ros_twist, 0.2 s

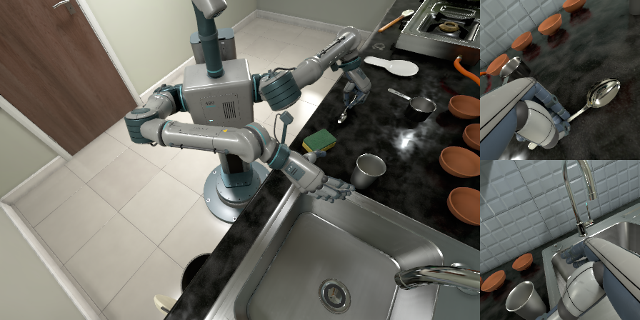R 541 284 1051, -23 84 -50, 96 27 0, 93, tips 15 -10 122, 21 103 119, 4 105 123, -13 105 119, -28 101 98. L 180 495 919, 4 -15 -99, -64 -76 9, 0, tips 15 -40 122, 23 -53 121, 6 -55 122, -8 -30 73, -16 -31 63. Camera 821 68 1534, -58 -2 -81, 9 99 -9

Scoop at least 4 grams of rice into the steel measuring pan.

right_twist: {linear: {x: 0.000, y: 0.000, z: 0.000}, angular: {x: 0.00, y: 0.00, z: 0.00}}
right_gripper: {position: 0.093}
right_thumb: {thumb_x: 0.000, thumb_y: 0.000, thumb_z: 0.000}
right_index: {index_x: 0.000, index_y: 0.000, index_z: 0.000}
right_middle: {middle_x: 0.000, middle_y: 0.000, middle_z: 0.000}
right_ring: {ring_x: 0.000, ring_y: 0.000, ring_z: 0.000}
right_little: {little_x: 0.000, little_y: 0.000, little_z: 0.000}
left_twist: {linear: {x: -0.001, y: 0.000, z: 0.002}, angular: {x: 0.00, y: 0.00, z: 0.00}}
left_gripper: {position: 0.000}
left_thumb: {thumb_x: 0.000, thumb_y: 0.000, thumb_z: 0.000}
left_index: {index_x: 0.000, index_y: 0.000, index_z: 0.000}
left_middle: {middle_x: 0.000, middle_y: 0.000, middle_z: 0.000}
left_ring: {ring_x: 0.001, ring_y: 0.003, ring_z: -0.010}
left_little: {little_x: -0.001, little_y: 0.003, little_z: -0.013}
